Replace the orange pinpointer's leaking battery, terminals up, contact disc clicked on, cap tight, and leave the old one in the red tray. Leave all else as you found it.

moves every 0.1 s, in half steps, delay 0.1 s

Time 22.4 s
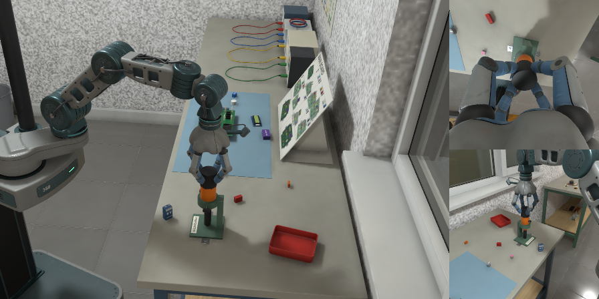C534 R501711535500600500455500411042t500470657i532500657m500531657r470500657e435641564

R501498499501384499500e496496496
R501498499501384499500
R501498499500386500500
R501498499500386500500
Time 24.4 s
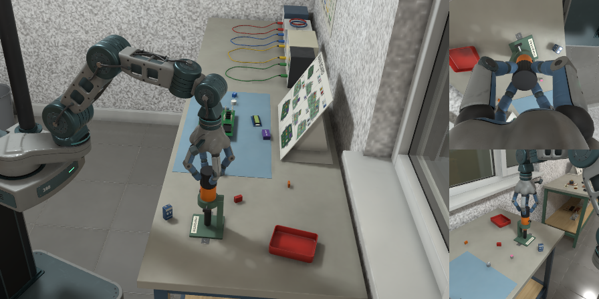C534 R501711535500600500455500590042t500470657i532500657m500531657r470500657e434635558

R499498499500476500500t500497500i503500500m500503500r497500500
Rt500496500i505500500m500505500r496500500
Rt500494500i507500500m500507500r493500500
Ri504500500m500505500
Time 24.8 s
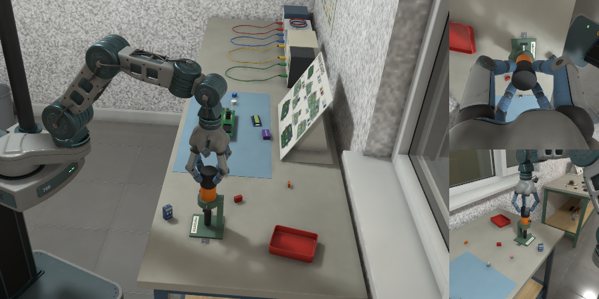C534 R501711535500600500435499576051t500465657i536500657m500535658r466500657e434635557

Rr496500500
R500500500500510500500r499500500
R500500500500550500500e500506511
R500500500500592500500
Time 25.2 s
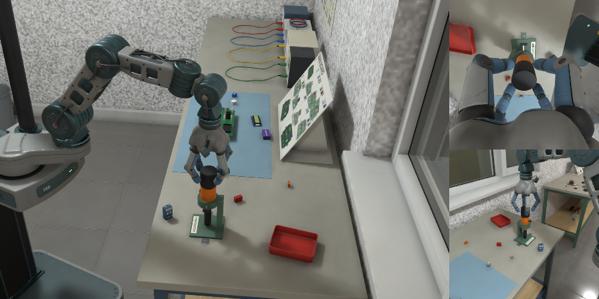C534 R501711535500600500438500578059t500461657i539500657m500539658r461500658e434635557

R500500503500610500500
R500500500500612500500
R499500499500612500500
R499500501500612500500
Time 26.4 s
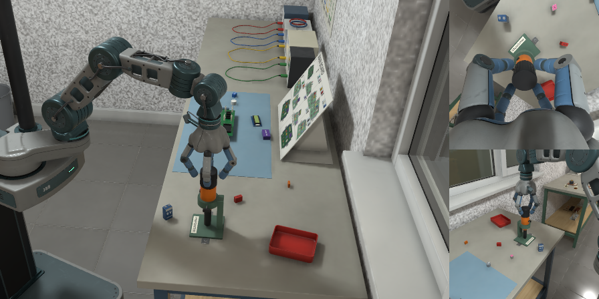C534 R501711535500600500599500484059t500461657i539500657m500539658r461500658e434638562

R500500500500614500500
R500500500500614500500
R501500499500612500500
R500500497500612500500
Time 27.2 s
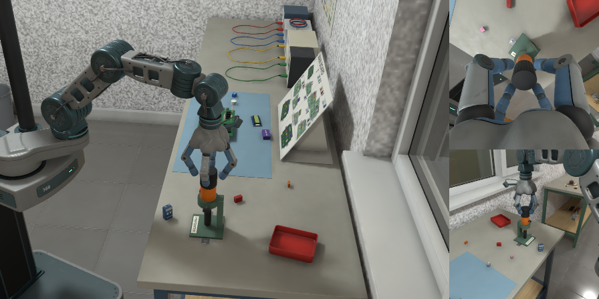C534 R501711535499600500474500403059t500461657i539500657m500539658r461500658e435641563

R499500501500578500500t500502500i496500499m500495499r505500499
R499500499500548500500t500510497i484500495m500483494r517500494
R500500497500522500500t500504500i496500500m500495500r505500500
Rt500500501i503500501m500502501r497500501
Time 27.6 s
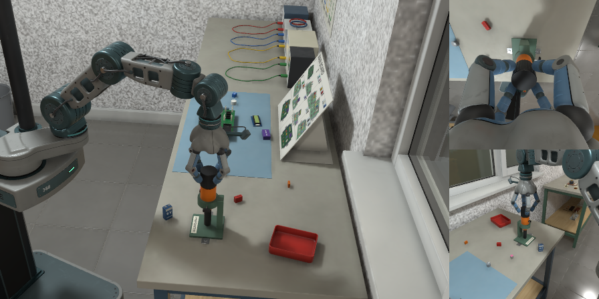C534 R501711535499600500424500435047t500466656i533500656m500532656r468500656e435642564

Rt500506498i489500496m500489496r512500496
R500500500500500500500t500516493i474500488m500474488r526500488
Rt500522489i466500482m500466481r535500481
R500498500501490499500m500467482
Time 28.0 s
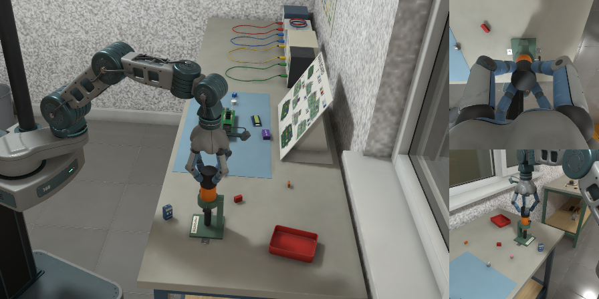C534 R501711535499600500423499437043t500468656i531500656m500530656r469500656e435642564

R500498500501450499500i468500483
R500498500500408500500t500520491
R500498500500390500500
R500498500500388500500
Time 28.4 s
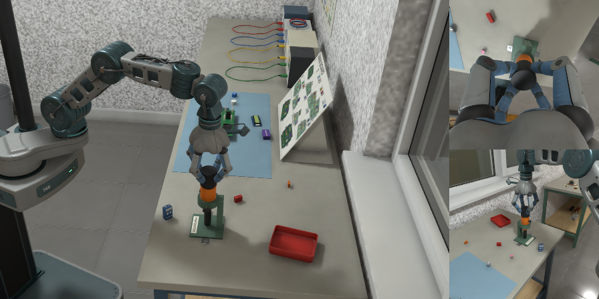C534 R501711535500600500449500414042t500469656i531500656m500530656r470500656e435642564

R500498500501386499500e497498497
R500498500500386500500
R499498501500388500500
R499498501501388501500
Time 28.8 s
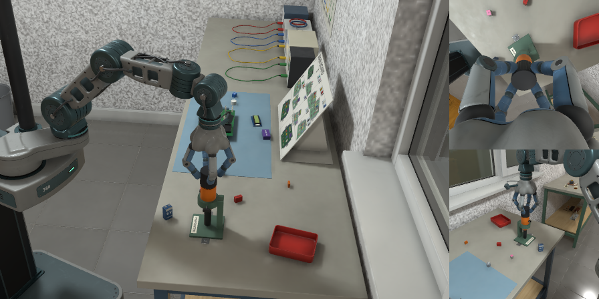C534 R501711535500600499539499408042t500469656i531500656m500530656r470500656e435640563

R499498501501386501500
R499498501500386500500
R497498500500388500500
R497498500501388501500e502498493
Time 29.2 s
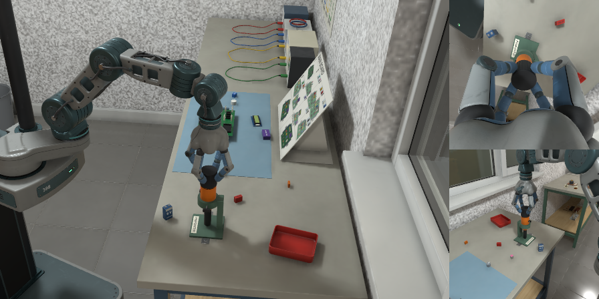C534 R501711535501600500594499467042t500469656i531500656m500530656r470500656e434638562

R497498500501388501500
R497498500500388500500
R499498499499388501500
R499498499499386501500
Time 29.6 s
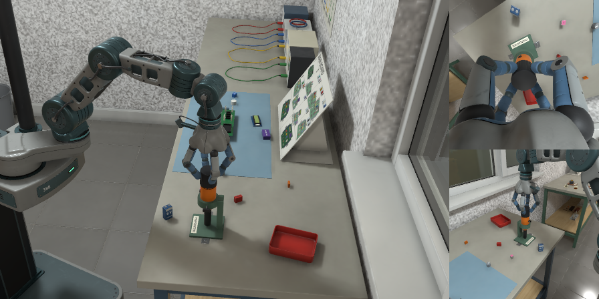C534 R501710535501600500592499538042t500469656i531500656m500530656r470500656e434637561

R499498499500386500500e500498497
R499498499500388500500
R499498499500388500500
R499498499500388500500
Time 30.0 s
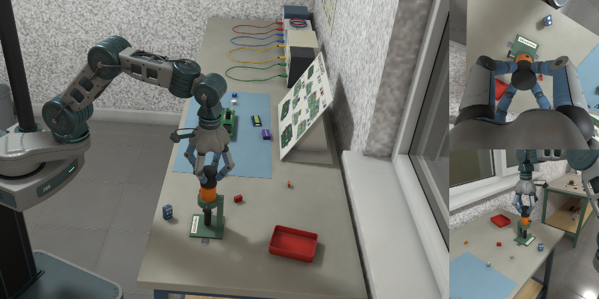C534 R501710535500600500533500594042t500469656i531500656m500530656r470500656e434637560

R499498499499388499500
R499498499499394499500t500514494i477500490m499476488r525500488
R499498499499420501500t500504499i493500498m500493498r508500498
R499498499500452500500t500499500i501500500m500501500r499500500
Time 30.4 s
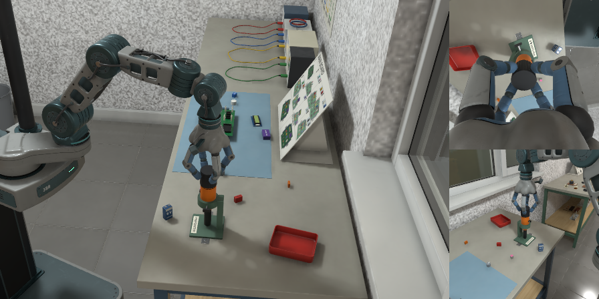C534 R501710535500600500454500589042t500469656i531500656m500530656r470500656e434635558

R501498499500478500500t500497500i503500500m500503500r497500500
R500500500t500497500i503500500m500503500r497500500
R500500500
Rt500500499
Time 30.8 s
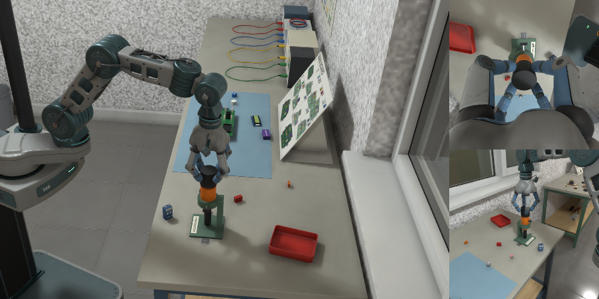C534 R501710535499600500435499576050t500465656i534500656m500533656r466500657e434635557

R500500500499512499500t500499500i502500500m500503500r497500500
R500500500499552499500t500498501i503500500m500504500r496500500
R500500500500590500500t500497502i503500501m500504501e503508511
R500500500500608500500i503500501
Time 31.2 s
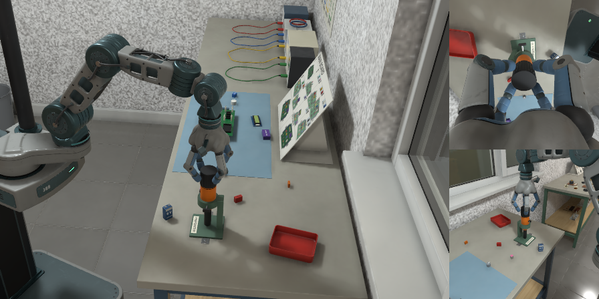C534 R501710535500600500457500590054t500463656i536500656m500537657r463500657e434635559

R500500500500612500500t500498501r499500501
R500500500500614500500t500499500m500501500
R499500499500614500500
R500500500500612500500
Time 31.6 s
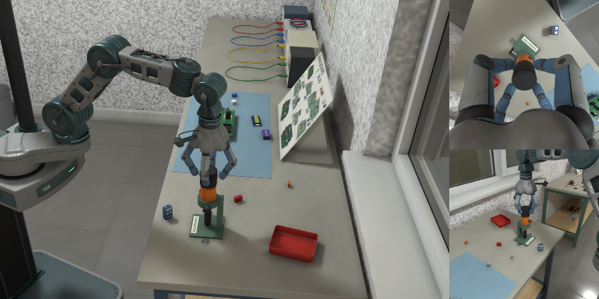C534 R501710535500600500527500596058t500461658i538500657m500538657r461500657e434636560

R501500501500612500500
R500500500501612499500e501512507
R500500500501612499500
R499498501500612500500
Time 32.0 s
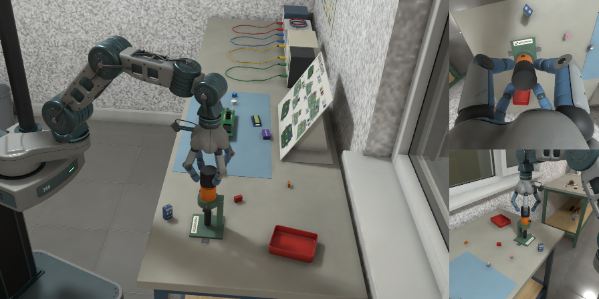C534 R501710535500600500594500535059t500461657i539500657m500539657r461500658e434638562

R499500499500612500500
R499500499500614500500
R500500500500614500500
R501500499501612499500
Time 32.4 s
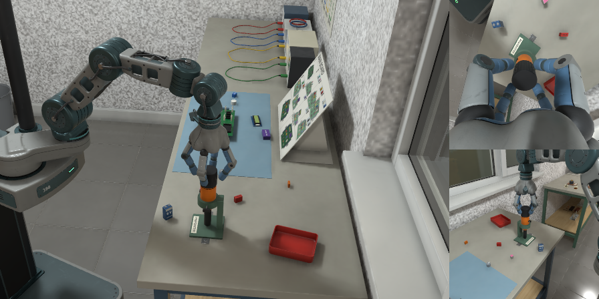C534 R501710535500600500593500463059t500461657i539500657m500539657r461500658e434639562

R501500499501612499500
R500500500500612500500e503510506
R500500500500612500500
R500500500500612500500
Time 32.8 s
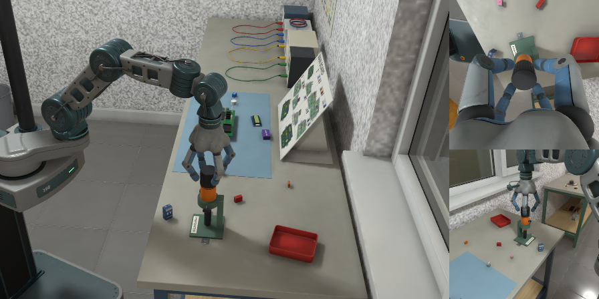C534 R501710535500600500525500403059t500461657i539500657m500539657r461500658e435641563

R499500499500612500500
R499500499500612500500
R500500500500606500500t500507500i493500500m500493500r506500500
R500500500500580500500t500510500i490500500m500490500
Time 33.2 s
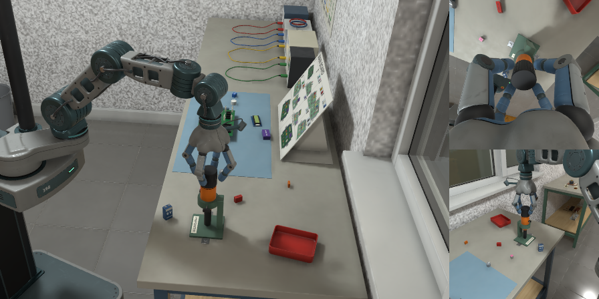C534 R501710535499600500446500416058t500461657i538500657m500539657r461500658e435641563

R500498500499548499500t500505500i495500500m500496500r506500500
R500498500499522499500t500499500i495500500m500495500r506500500
Rt500506498i492500497m500492497r509500497
Rt500516493i477500490m500477490r522500490
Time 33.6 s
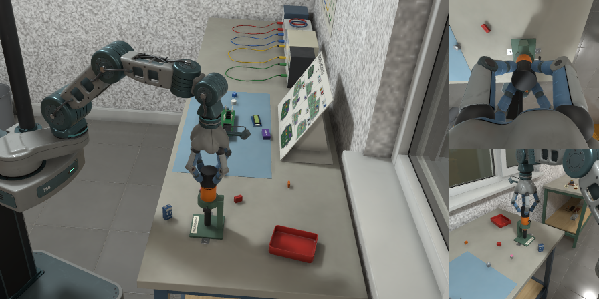C534 R501710535500600500423500437047t500467658i533500658m500533658r468500658e435641564

Rt500524489i465500481m500466482r534500481
Rt500524489i464500480m500464480r536500480
Rr535500480
hold
R499496499
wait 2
R500496497500454500500e503504500
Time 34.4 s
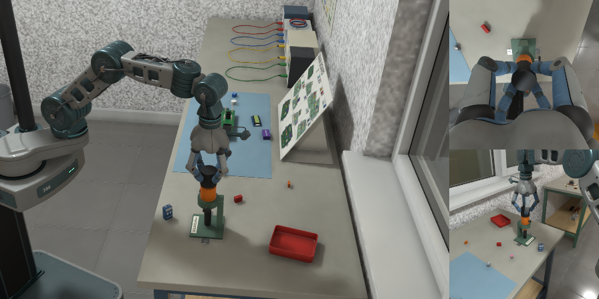C534 R501710535500600499423500437042t500470656i530500657m500530657r470500657e435641564

R500496497500410500500
R499496499501390499500
R499496499500388500500
R500496500500388500500
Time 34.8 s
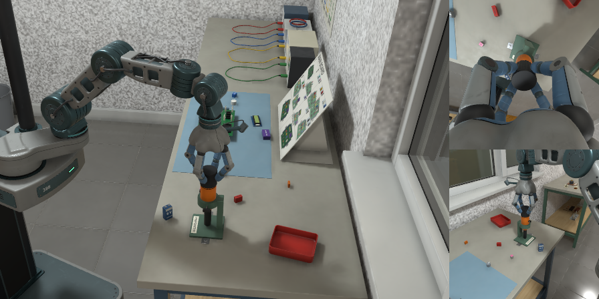C534 R501710535500600500475500403042t500469656i530500657m500530657r470500657e435640563

R500496500500388500500e503500497
R499496499501388501500
R499496499500388500500
R499496499500388500500
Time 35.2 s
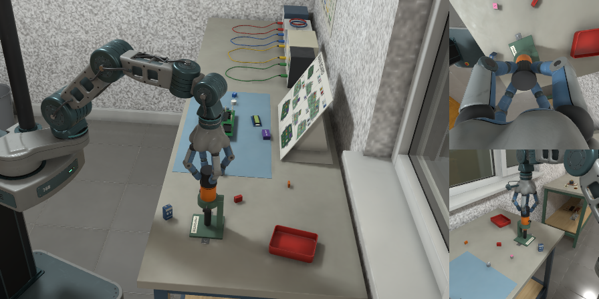C534 R501710535500600500545500411042t500470656i530500657m500530657r470500657e435640563

R499494499500388500500
R499496499500388500500
R499496499500390500500
R499496499499390501500e503500500
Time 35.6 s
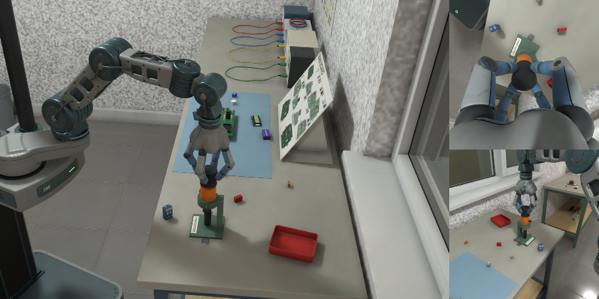C534 R501710535500600500596500473042t500470656i530500657m500530657r470500657e434638562

R499496499499388501500
R499496499500388500500
R499496499500388500500
R499496499500388500500
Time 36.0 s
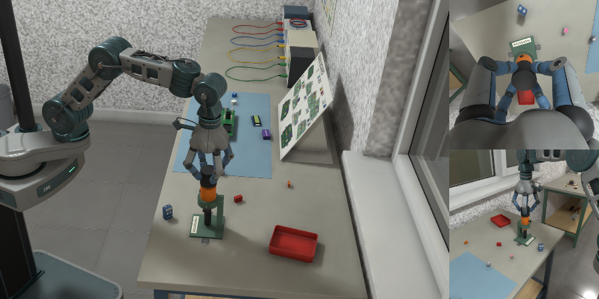C534 R501710535500600500579500561042t500470656i530500657m500530657r470500657e434637560

R499496499500388500500
R499496499500390500500
R499496499499390499500e500498500
R499496499499388499500
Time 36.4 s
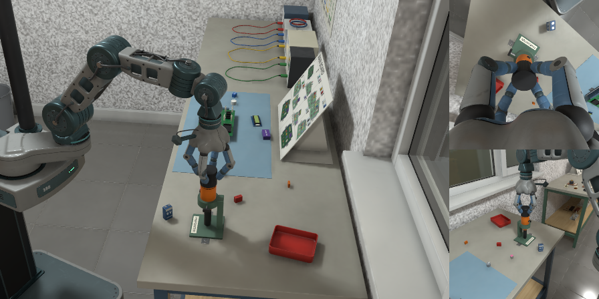C534 R501710535500600501520499598042t500470656i530500657m500530657r470500657e434636559

R499496499499394499500
R500496497500418500500
R499494499500448500500
R500494500500476500500
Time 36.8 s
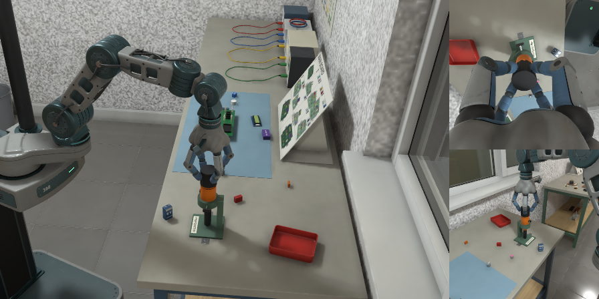C534 R501710535500600500449500586041t500470656i530500657m500530657r470500657e434635558

R500494500
hold
R500496500499500499500i465501480r535501480
Ri465501480r535501480
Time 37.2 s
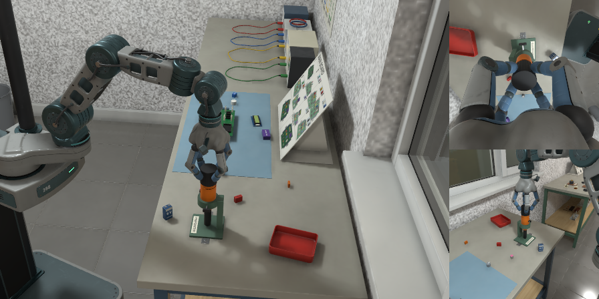C534 R501709534500600501440499580041t500470656i530500657m500530657r470500657e434635558

Ri465501480r535501480
Ri465501480r535501480
Ri465501480r535501480
R500502500i465501480r535501480
Ri465501480r535502480
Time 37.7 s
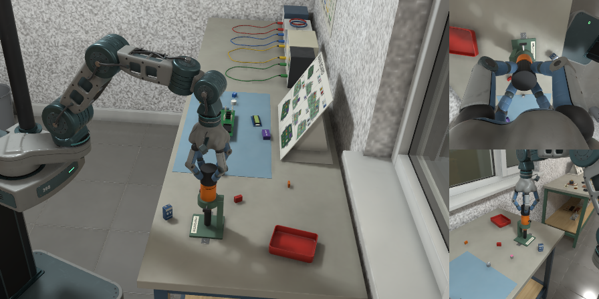C534 R501708535500600500440500580041t500470656i530500657m500530657r470500657e433635558

Ri465502480r535502480
Ri465502480r535502480
Ri465502480r535502480
Ri465502480r535502480
R499488501500504500500i465502480r535502481
R499466501500510500500i465502480r535502481
R497448497500518500500i465502480r535502481
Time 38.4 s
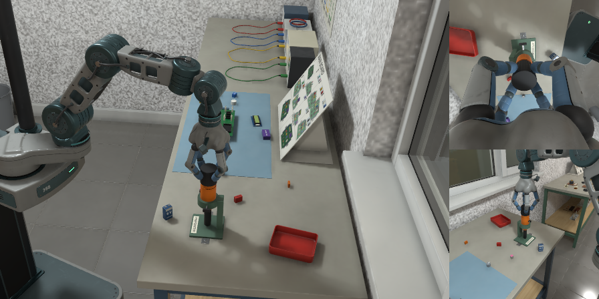C534 R501708535500600500441500580041t500470656i530500657m500530657r470500657e433635558

R492444489500528500500i465502480r535502481
R483456474501536501500i465502480r535502481
R470476454501538501500i465502480r535502481
R456492434500536500500i465502480r535502481
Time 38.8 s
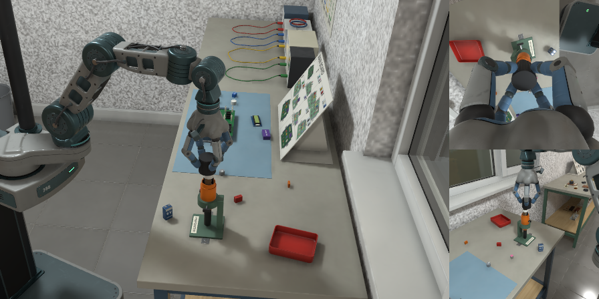C534 R499697531500600500460500592041t500470656i530500657m500530657r470500657e430633556

R445500420500536500500i465502480m499465480r535502481
R441510413500536500500i465502480m499465480r535502481e475494477
R441526413500536500500i465502480m499465480r535502481
R449548427499536501500i465502480m499465480r535502481
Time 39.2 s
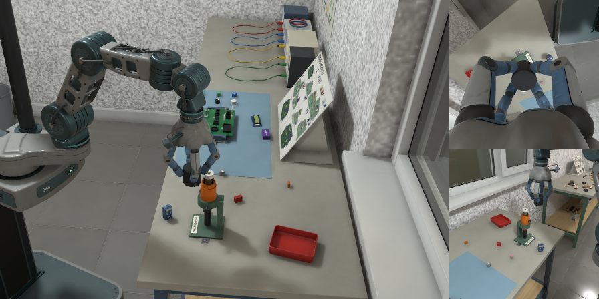C534 R489697516500600500483500599041t500470656i530500657m500530657r470500657e426631552

R459572440499536501500i465502480m499465480r535502481
R472592457500536500500i465502480m499465480r535502481
R485602479500536500500i465502480m499465480r534502481
R494608494499536501500i465502480m499465480r534502481
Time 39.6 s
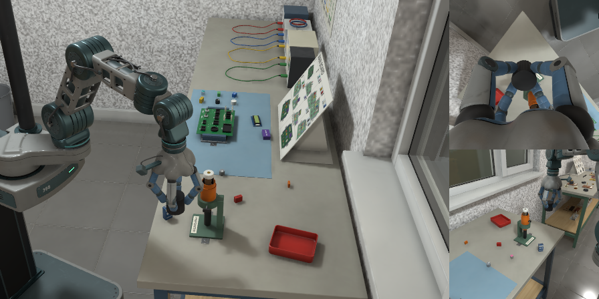C534 R480712503500600500510500599041t500470656i530500657m500530657r470500657e424632546

R500610500499536501500i465502480m499465480r535502481
R501610501499536499500i465502480m499465480r535502481
R501608501499536499500i465502480m499465480r535502481
R500592503499536499500i465502480m499465480r534502481e527538488
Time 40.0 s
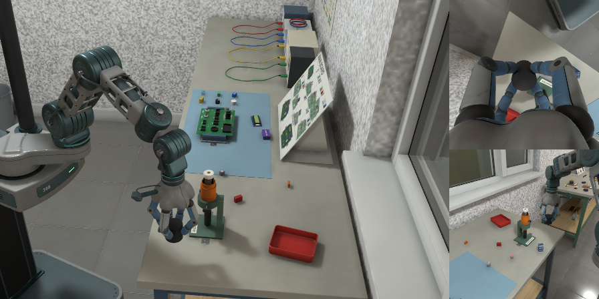C534 R479735502500600501536500593041t500470656i530500657m500530657r470500657e429637542

R500572503500536500500i465502480m499465480r534502481
R500548503499528499500i465502480m499465480r534503481
R501528499i465503480m499465480r534503481
R500512500t500512496i481501492m500481492r519501492
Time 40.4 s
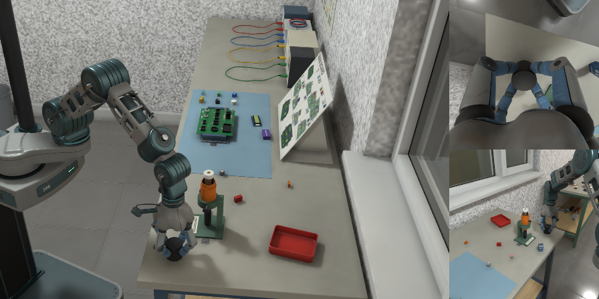C534 R479751502500600500558500581041t500470656i530500657m500530657r470500657e434644540

Rt500501500i501500500m500501500r501500500
Rt500498500i502500500m500502500r498500500
Rt500496500i504500500m500504500r496500500
Rt500494500i506500500m500506500r493500500
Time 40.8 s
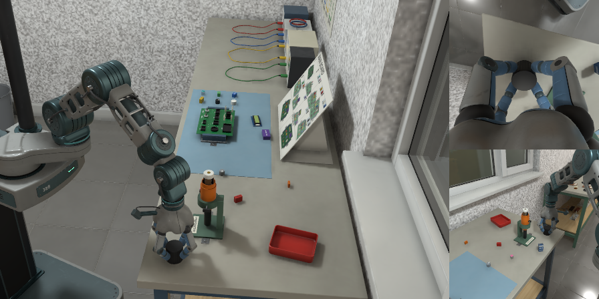C534 R479753502500600500559500581046t500468657i532500657m500532657r468500658e434645540

Rt500493500i506500500m500506500
Rt500496500
hold
hold
